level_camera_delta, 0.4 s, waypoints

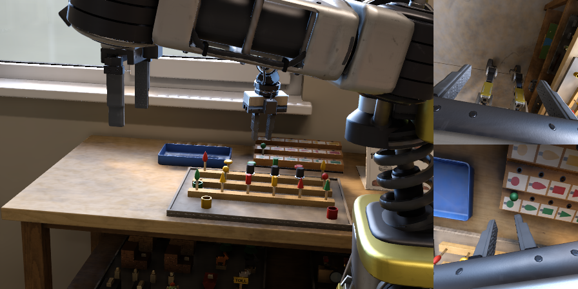R 138 406 1493, -4 99 12, 96 0 29, 30. L -121 188 813, 0 100 0, 16 0 99, 110. Base. Camera 502, 1 28 96, 100 -4 0

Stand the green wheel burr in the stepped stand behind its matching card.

R469507381507482503503 L500500500 B500500500
